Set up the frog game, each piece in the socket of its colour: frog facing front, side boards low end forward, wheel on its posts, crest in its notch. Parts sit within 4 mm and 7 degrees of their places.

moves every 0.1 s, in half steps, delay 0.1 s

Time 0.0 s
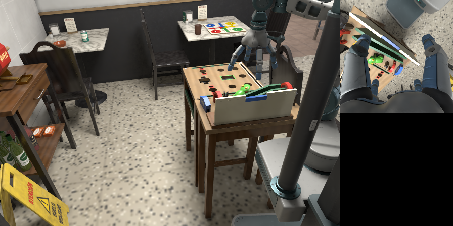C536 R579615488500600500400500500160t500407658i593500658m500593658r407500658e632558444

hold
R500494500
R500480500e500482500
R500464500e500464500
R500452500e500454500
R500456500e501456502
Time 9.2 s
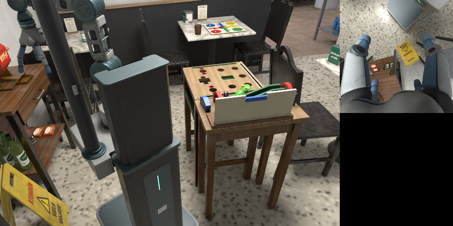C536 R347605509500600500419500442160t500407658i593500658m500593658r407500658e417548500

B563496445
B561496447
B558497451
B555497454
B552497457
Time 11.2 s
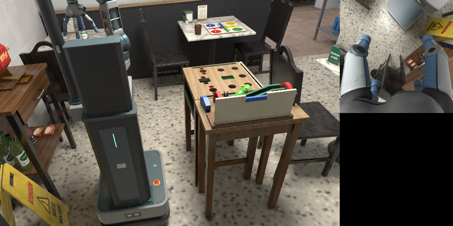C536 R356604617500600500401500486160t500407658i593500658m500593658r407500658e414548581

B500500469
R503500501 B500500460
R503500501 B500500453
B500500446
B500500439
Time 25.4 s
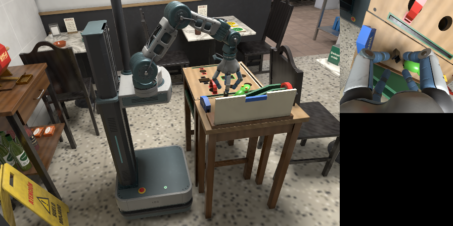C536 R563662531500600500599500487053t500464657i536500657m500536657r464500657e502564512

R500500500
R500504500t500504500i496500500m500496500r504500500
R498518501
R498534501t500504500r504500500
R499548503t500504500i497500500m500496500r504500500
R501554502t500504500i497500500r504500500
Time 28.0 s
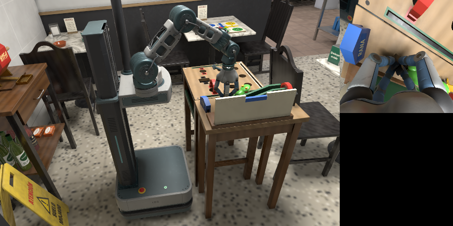C536 R563675531500600500599500487019t500482657i520500653m500520656r485500656e507568514

R490424535500496500500t500511495e468476507
R481422565500492500500t500512494i493500497m500482491r514500492
R473436590500488500500t500513493i491500496m500480489r516500491
R470458606498486501500t500514493i490500495m500479488r517501490
R468476615498486501500
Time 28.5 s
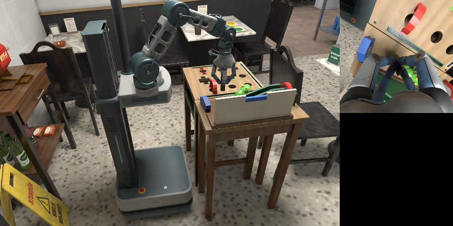C536 R559659544500600500600500493018t500482657i520500653m500519656r485500656e500562516

R466486619500486500500r517501490e502506547
R465492617502486499500e508506548
R464500615501486502500e519504550
R466514616501486502500e523510557
R469534605500488500500
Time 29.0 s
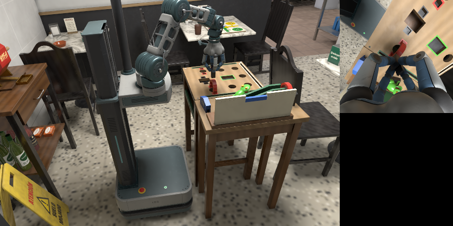C536 R550655574500600499600500506018t500482657i519500653m500519656r485500656e501562529

R474556587502490499500m499479489r516501491e527522559
R483566557
R493564529503496501500
R496546508
R500526500i491501495m499479488r516501491
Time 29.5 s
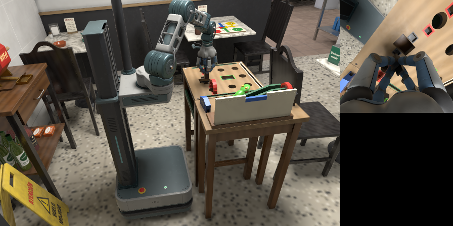C536 R544669594500600500599500513018t500482657i519500653m500519656r485500656e507568543

R502512499
Ri491501495m499479488r516501491
Ri491501495m499479488r516501491
Ri491501495m499479488r516501491
Ri491501495m498479488r516501491
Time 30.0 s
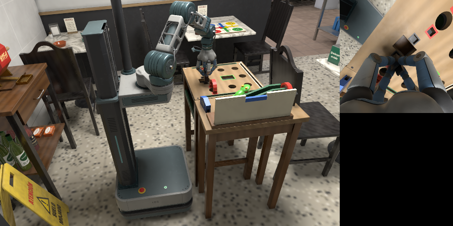C536 R544673594500600500599500514018t500482657i519500653m500519656r485500656e508569544

R500500500i491501495m498479488r516501491
R501510497503502501500i491501495m498479488r516501491
R501522494506502501500i491501495m498479488r515502491
R501528494i491501495m498479488r515502491
R499528498503500501500t500514492i491501495m498479488r515502491
R498526501i491501495m498479488r515502491
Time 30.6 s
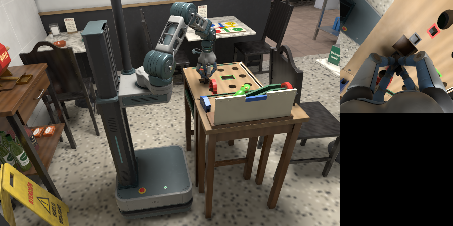C536 R544677593499600503599500513018t500482657i519500653m500519656r485500656e509571543

R499522498i491502496m498479489r515502492
R500514500i491502496m498479488r515502492
R500504500i491502496m498479488r515502492
Ri491502496m498479488r515502492
Ri491502495m498479488r515502492
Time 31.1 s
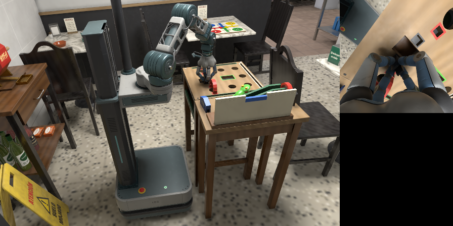C536 R544681593499600503599500513018t500482656i519500653m500519656r485500656e510573545

Ri491502495m498479488r515502492
Rt500507497i495501498m499489495r508501496
Rt500500501i500500501m500500501r501500500
R500500500t500498500i502500500m500502500r498500500
Rt500496500i504500500m500504500r496500500
Rt500496499i504500499m500504499r496500499
Ri503500500
R500488500t500496500i502500502m500503500r493500501
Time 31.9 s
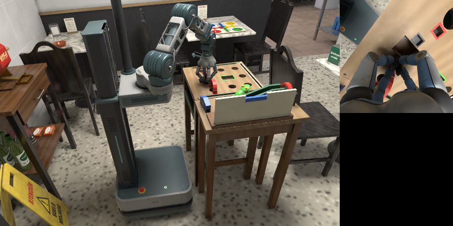C536 R544682593499600503599500513027t500478656i523500653m500524656r481500656e510573545

R500466500t500496501i501500503m500503501r493500501
R500450500i501500503r494500501
R500446500i502500503
R500458500r498500501
R500480500t500499500
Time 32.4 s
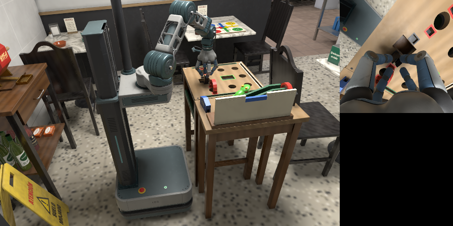C536 R544671593499600504599500513034t500473657i526500657m500527657r474500657e508568542

Ri501500500m500501500
hold
hold
R506482487500504500500t500494500i506500500m500507500r494500500
R513464470497508499500t500493500i507500500r493500500
R526456437496512501500e485484459
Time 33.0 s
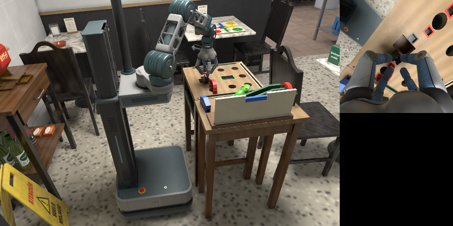C536 R544669592499600503599500512038t500471657i528500657m500528657r472500658e508567540

R536456414494518499500
R544458396494522499500
R546462388493524500500
R546468385493524500500
R546470385492524498500
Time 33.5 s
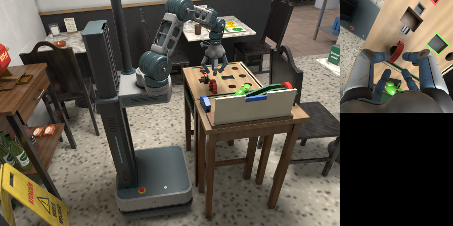C536 R554658570500600499600500495049t500466657i534500657m500534657r466500658e504561528

R548472384492524498500
R548474384492526498500e499498462
R548474384493526497500e500504464
R548474384493524497500
R548474384492524496500
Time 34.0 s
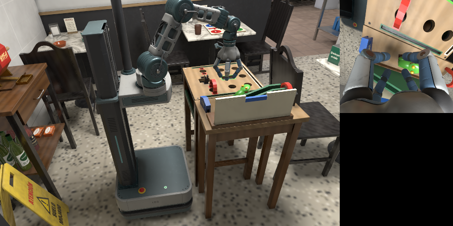C536 R566650539501600493596498473050t500466657i534500657m500534657r466500658e504560517

R548476384491524497500
R548476384492526496500
R549478386492526496500
R548480387492524496500
R545482394492522496500
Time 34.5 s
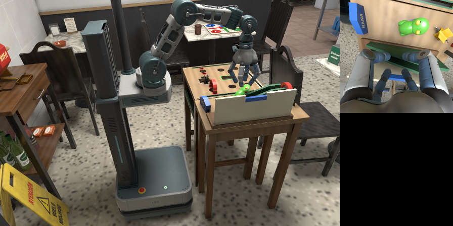C536 R579644509501599488588493452050t500466657i534500657m500534657r466500658e510561509

R536490414492518496500e529520483
R527498439495512496500
R514504467496506498500
R508508487
R504508499
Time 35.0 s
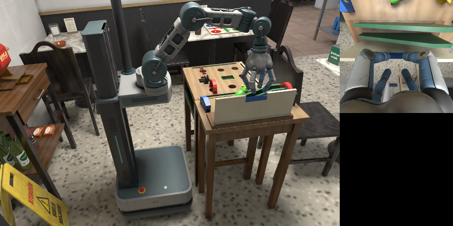C536 R588642488502599484580489441050t500466657i534500657m500534657r466500658e517564504

hold
hold
hold
R500500500500502500500
hold
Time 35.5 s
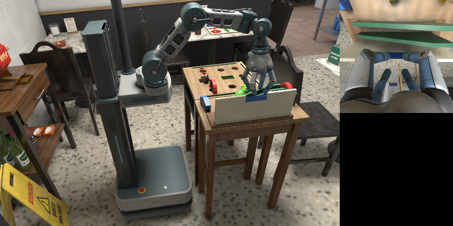C536 R588643488502598483580488441050t500466657i534500657m500534657r466500658e518565504

R498510501t500504500i495500500m500495500r505500500
R498526501
R498542501t500504500r505500500
R498552501t500504500i495500500m500495500r505500500
R498550501500502500500t500504500i495500500m500495500r505500500
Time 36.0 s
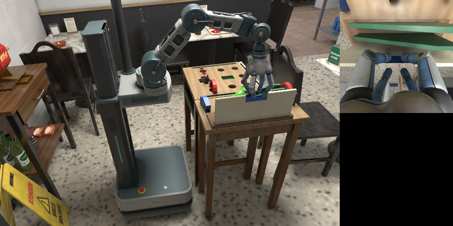C536 R588649488502598483579488440041t500470657i530500657m500530657r470500658e518566504

R500540500t500504500m500495500r505500500
R500526500t500504500i495500500m500495500r505500500
Rt500504500i495500500m500495500r505500500
Rt500504500m500495500r505500500
Rt500504500i495500500m500495500r506500500
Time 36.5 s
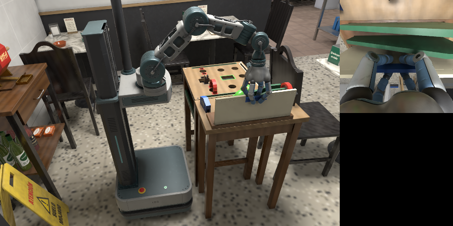C536 R588656488502598483579488439027t500476657i523500657m500522657r478500658e520569503

Rt500504500i495500500m500495500r506500500
Rt500504500i501500500m500499500r501500499
Rt500503498i493500497m500494497r507500496
Rt500511494i480500490m500481490r520500489
Rt500518489i469500481m500470481r531500481
Rt500520488i467500478m500468478r533500478
